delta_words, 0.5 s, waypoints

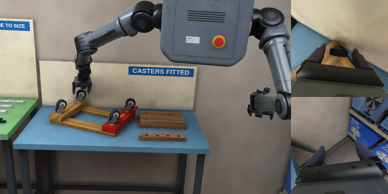R 638 602 1485, 39 65 65, 88 -4 -48, 94. L -380 637 1840, -21 83 52, 93 0 38, 84. Base. Camera 761, 2 34 94, 100 -5 0

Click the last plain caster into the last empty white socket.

R right 0 L right 19 up 73 near 49 tipaway 0 B500500499
